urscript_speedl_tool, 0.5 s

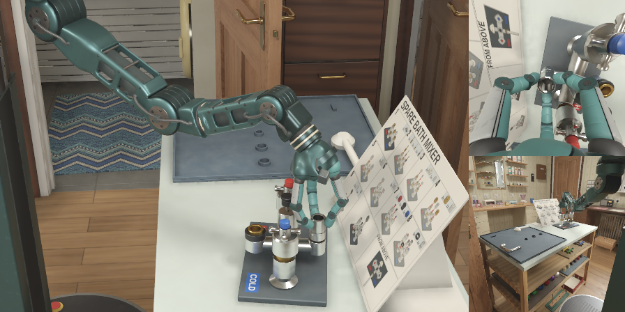R 158 843 1265, 7 98 -20, -90 15 40, 25, tips 0 -21 152, 18 10 151, -18 10 152. Base. Camera 956, 0 48 88, 100 1 0

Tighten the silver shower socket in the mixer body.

speedl(in_tool([-0.001, 0.001, 0.000, -0.01, 0.00, -0.42]), a=5)
rq_move(199)
set_thumb([0.000, -0.027, 0.009])
set_index([0.026, 0.016, 0.009])
set_middle([-0.028, 0.017, 0.010])
set_base([0.000, 0.000, 0.000])
